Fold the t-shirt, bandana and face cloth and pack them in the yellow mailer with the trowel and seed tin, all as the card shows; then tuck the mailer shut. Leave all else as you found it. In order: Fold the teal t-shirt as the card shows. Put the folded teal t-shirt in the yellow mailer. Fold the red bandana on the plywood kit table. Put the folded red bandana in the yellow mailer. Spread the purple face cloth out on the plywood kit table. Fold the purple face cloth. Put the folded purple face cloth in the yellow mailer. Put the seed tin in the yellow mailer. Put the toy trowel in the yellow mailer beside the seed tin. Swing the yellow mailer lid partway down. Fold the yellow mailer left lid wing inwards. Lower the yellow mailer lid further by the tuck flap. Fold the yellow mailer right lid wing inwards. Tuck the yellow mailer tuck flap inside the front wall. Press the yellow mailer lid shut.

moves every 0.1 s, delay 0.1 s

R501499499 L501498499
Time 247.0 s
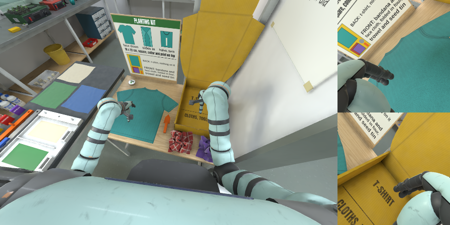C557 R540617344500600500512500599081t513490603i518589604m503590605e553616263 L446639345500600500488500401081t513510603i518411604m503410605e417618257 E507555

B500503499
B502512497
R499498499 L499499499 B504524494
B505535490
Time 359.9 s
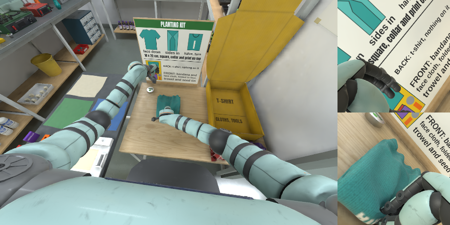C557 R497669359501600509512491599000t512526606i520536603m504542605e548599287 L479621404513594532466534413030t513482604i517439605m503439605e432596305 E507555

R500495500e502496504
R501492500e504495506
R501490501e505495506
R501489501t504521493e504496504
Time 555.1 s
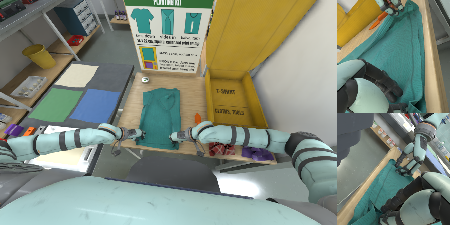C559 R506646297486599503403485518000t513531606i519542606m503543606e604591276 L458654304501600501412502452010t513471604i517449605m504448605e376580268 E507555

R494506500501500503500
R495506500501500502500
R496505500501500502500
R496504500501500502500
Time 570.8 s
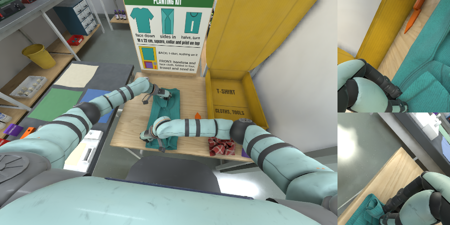C559 R472651300503600500401503515000t512531605i518542606m504542606e565595290 L497649368520595524402520506000t513468605i517456606m505458607e424590305 E507555

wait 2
R501499499
hold
L501499499
L503499499
L504498499
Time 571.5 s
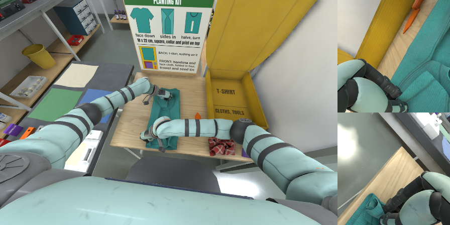C559 R472651300504600500401503515000t512531605i518542606m504542606e565595290 L498650368521595525402520506000t513468605i517456606m505458607e425591305 E507555

L505498498
L504499498
hold
hold
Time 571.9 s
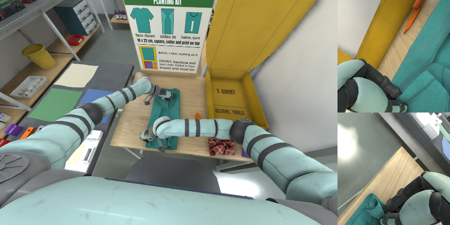C559 R472651300504600500401504515000t512531605i518542606m504542606e565595290 L499650368521595525402520506000t513468605i517456606m505458607e426591305 E507555

hold
R502499499500500499500t502517494i499489496 L501498499t501484494i499512495
R504499499500500498500t501511496i499495498m500499498 L502498499500499499500t501491497i500505498m499501498
R505498499500500497500t500500498i499507500m499508499 L503497499499498499500t500503499i501494500m499490500
R506498500499500496500t500494499i499509500m500513500 L503497499498497499500t500510500i501487500m499485500
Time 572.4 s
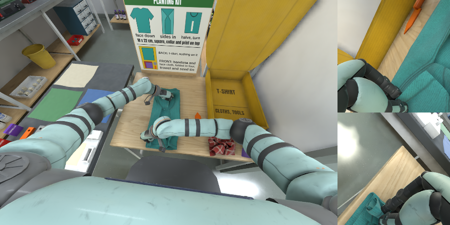C559 R472651300505600500401505515000t513530605i519542605m504542606e566595290 L500650368521595525402520506000t513468605i517456606m504458607e426591305 E507555

R505499500499500495500t501492499i499512499m500513500 L504497499498497498500t500512500i500484500m500487499
R504499499499500495500i500512499m500508500 L505497498499497498500t500509500i500490500m500492499
R502499499499500496500t500497500i500507500m500503500 L506496498i500497499
R501499499500500498500i500502500 L508495498500499500500t500501500
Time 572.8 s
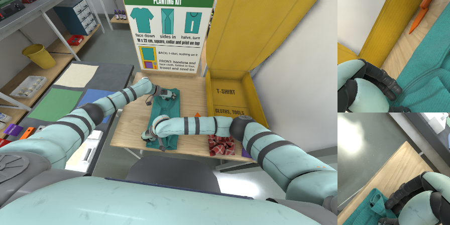C559 R475651300512599498402512515018t513524604i517553605m504555605e565593292 L501650367523595523403523500023t513478605i518442606m503443606e426591305 E507555

L511495497
Ri500499500 L512497496
L511498496
L511498496
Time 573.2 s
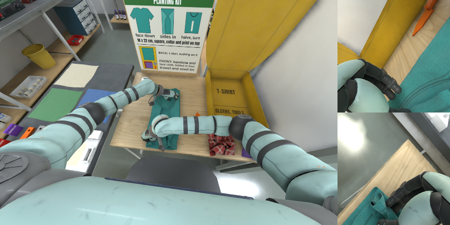C559 R475651300514599498402514515020t513523604i518556605m504556605e564592292 L506649367522595523403523500024t513479605i518443605m503442605e428591306 E507555

L511499496
L510499497
L509499497
L507500497
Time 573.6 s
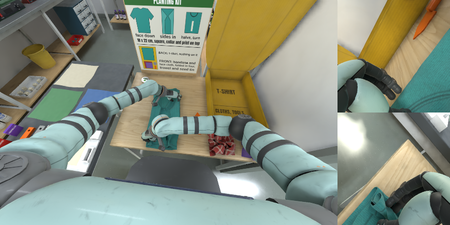C559 R475651300514599498402514515020t513523604i518555605m504556605e564592292 L510649366522595523403523500024t513479605i518443605m503442605e431591306 E507555

L504499498
hold
hold
hold
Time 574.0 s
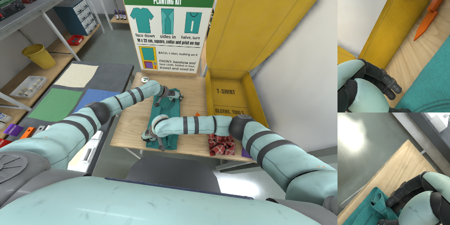C559 R475651300514599498402514515020t513523604i518555605m504556605e564592292 L512649365523595523403523500024t513479605i518443605m503442605e432591306 E507555

hold
R500498499 Lt500502500i500497501m500498500
R500497499500500499500 L500498499t500504500i500496501m500496500
R501497499 L500497498499499500500
R501497499 L499496498i500498500
R501496499500500499500 L499496498500499501500
